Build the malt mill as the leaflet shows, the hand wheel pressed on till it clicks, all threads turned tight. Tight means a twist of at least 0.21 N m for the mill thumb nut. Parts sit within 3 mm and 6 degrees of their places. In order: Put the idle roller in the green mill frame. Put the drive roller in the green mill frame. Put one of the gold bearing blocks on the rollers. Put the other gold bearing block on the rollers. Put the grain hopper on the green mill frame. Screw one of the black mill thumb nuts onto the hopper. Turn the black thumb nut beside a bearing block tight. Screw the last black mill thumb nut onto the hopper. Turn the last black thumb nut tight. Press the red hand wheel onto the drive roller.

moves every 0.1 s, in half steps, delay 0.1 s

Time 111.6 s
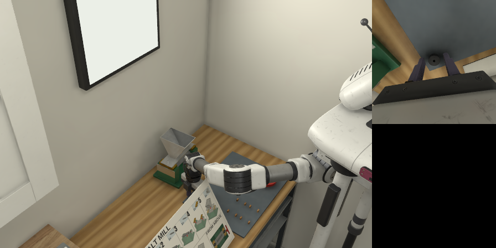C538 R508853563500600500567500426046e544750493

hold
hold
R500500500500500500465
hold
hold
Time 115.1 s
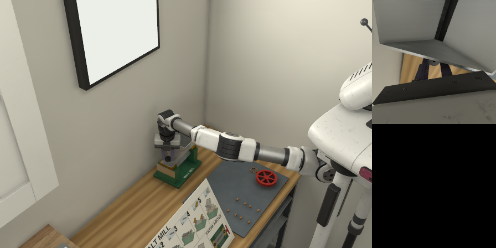C538 R480823595500600501600500496026e540746530

R500516500
R500510500500508500500
R502506499500546500500
R502506499500588500500
R502506499500610500500
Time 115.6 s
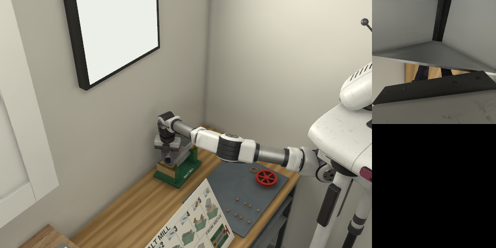C538 R480825595500600501597501475026e540748530

R502506499500616500500
R502504499502618499500
R500504500502618499500
R500504500502616499500
R500504500502616499500
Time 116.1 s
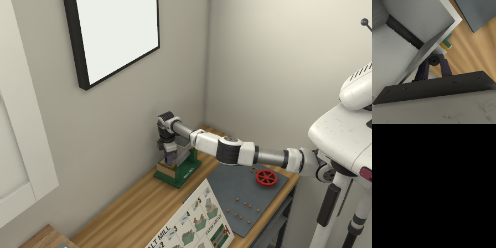C538 R480825595500600501529500404026e539751529

R500504500503618501500
R500504500503618501500
R500504500503616501500
R501504502503616501500
R501504502504618500500
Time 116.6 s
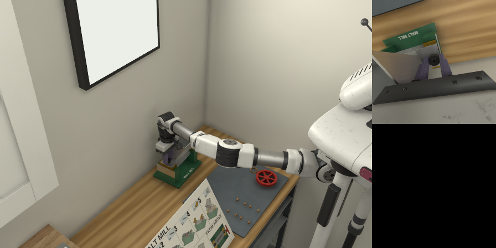C538 R480825595500600500433500426026e539753528

R501504502503618498500
R501504502502616499500
R501504502503616501500
R501504502503618501500
R501504502503618501500
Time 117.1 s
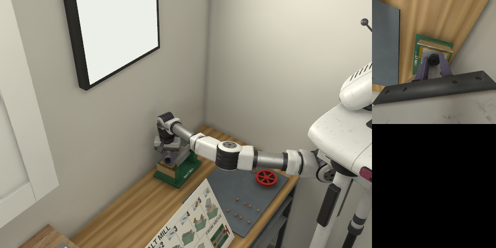C538 R480825595500600501402500519026e539755527

R501504502503618501500
R501504502503616501500
R501504502504616502500
R502504503504618502500
R504504502504618502500
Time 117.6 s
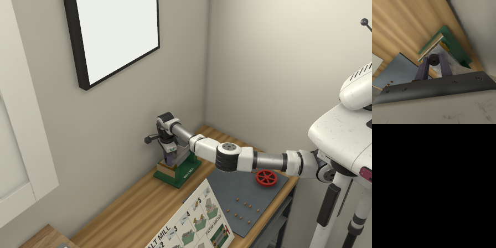C538 R480825595501600502466498594026e539757527

R503504501504618502500
R503504501506618501500
R503502501504610500500
R503502501503570501500
R503502501502528499500
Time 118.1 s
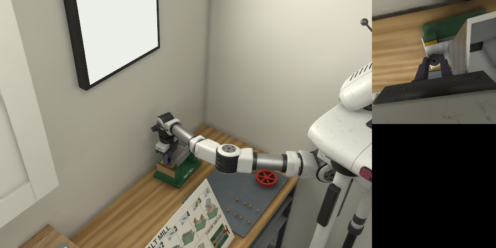C538 R480825595501600502560498580026e539758527

hold
hold
R503502501501502497510
R503502501501502497507
hold
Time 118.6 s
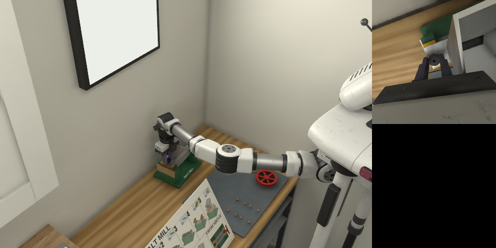C538 R480825595501600502564498576026e539759527

hold
hold
R500500500
R500500500502492499500
R500500500500454500500
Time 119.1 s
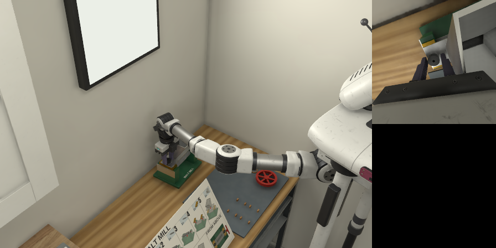C538 R480826595502600503564497577033e539759527

R500500500499412498500
R500498500498388497500
R500500500497384495500
R500500500498384497500
R500500500498384497500
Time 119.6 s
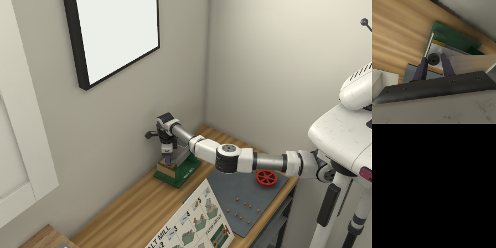C538 R480826595502600503487497599033e539758527

R500498500498384497500
R500498500498384497500
R500500500498384497500
R500500500498384497500
R500500500498384497500
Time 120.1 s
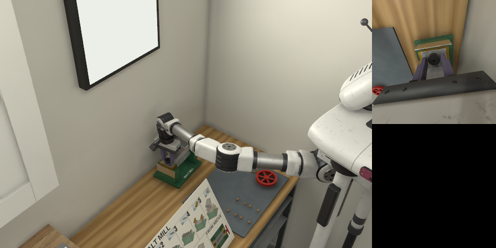C538 R480826595501600503408500539033e539757527

R500500500498384497500
R500500500498384497500
R500500500498384497500
R500500500498384497500
R500498500498384497500
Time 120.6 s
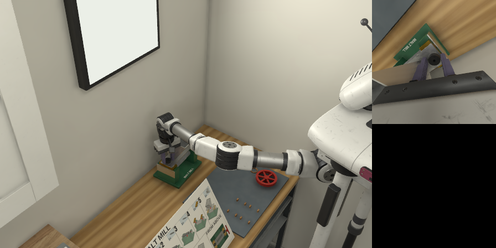C538 R480826595502600503420503441033e539755527

R500498500498384497500
R499500498498384497500
R500500500498384497500
R500500500498384497500
R500500500498384497500
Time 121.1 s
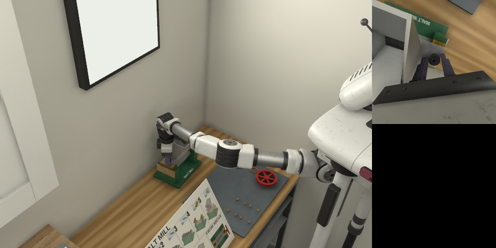C538 R480825595501600503510503401033e539753527

R500498500498384497500
R500498500497386495500
R500500500497386495500
R500500500498384497500
R500500500496384498500
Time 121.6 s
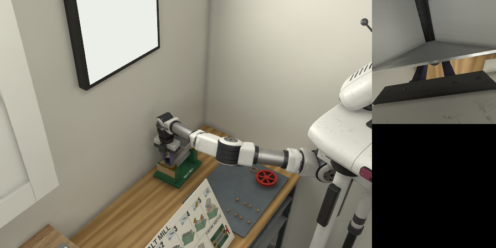C538 R480825595502600503591500458033e539751529

R500498500498384497500
R500500500498392497500
R500500500498430497500
R500500500499472498500
hold
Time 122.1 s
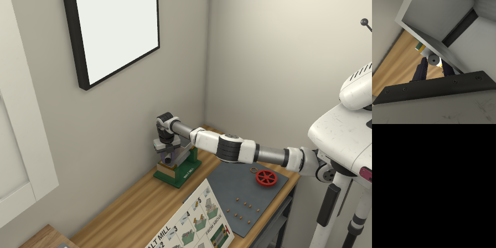C538 R480825595502600503592497538033e540748530

hold
R500500500500500500467
hold
R500500500
hold
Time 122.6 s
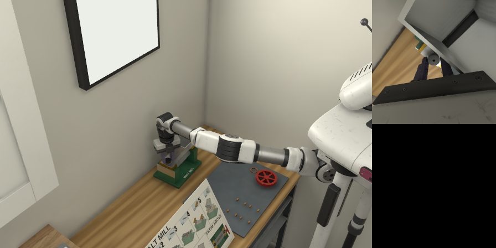C538 R480825595502600503592497539027e540748530

R500500500500508500500
R500500500501548502500
R500500500502590503500
R500500500502612503500
R500500500502614503500
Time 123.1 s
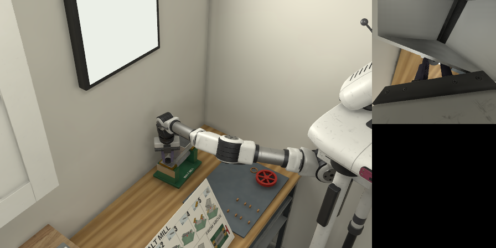C538 R480825595502600503600498498026e540749529

R500500500502616503500
R500500500505616504500
R500500500505616504500
R500500500505616504500
R500500500503616505500
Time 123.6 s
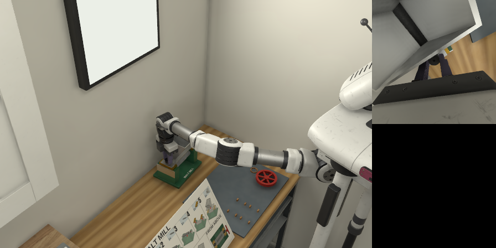C538 R480825595502600502549501413026e539752529

R500500500505616504500
R500500500505616504500
R501500502505616504500
R501498502507616503500
R501498502506616501500
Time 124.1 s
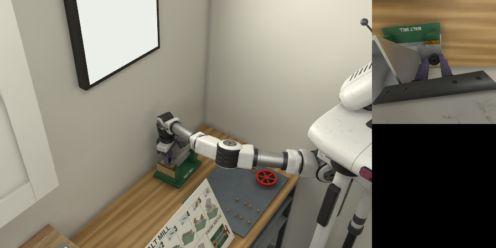C538 R480825595501600502450502413026e539754528

R500498500504616502500
R501498502504616502500
R501498502504618502500
R501498502504618502500
R501498502504616502500
